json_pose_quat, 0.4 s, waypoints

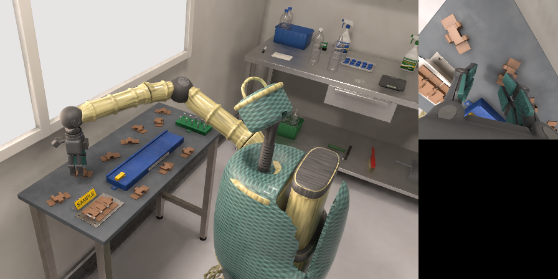R 754 215 88, -1 0 -100, 57 -83 0, 56. Base. Camera -268 1087 1100, 38 -75 -55, -86 -50 9
{"arm": {"position": [0.754, 0.215, 0.088], "rotation": [0.001, 0.955, 0.296, -0.005], "gripper": 0.056}, "base": [0.000, 0.000, 0.000]}

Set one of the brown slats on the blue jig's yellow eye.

{"arm": {"position": [0.810, 0.286, 0.080], "rotation": [-0.001, 0.998, 0.070, 0.002]}}
